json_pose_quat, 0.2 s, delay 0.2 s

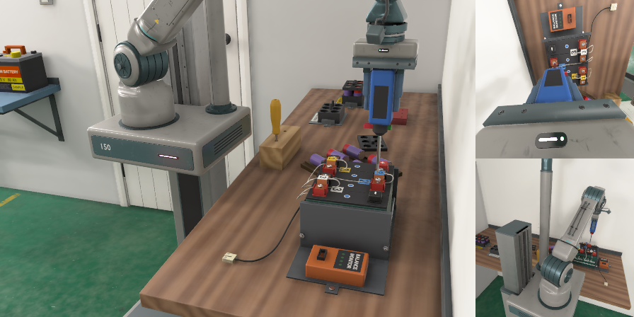R 127 624 304, 1 0 -100, 4 -100 0, 42. Base. Camera 1021 777 583, -81 -43 -40, -45 89 -6
{"arm": {"position": [0.127, 0.624, 0.304], "rotation": [0.000, -1.000, -0.022, -0.006], "gripper": 0.042}, "base": [0.000, 0.000, 0.000]}

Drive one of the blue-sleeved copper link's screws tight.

{"arm": {"position": [0.126, 0.627, 0.289], "rotation": [0.001, -1.000, -0.023, -0.006], "gripper": 0.032}}
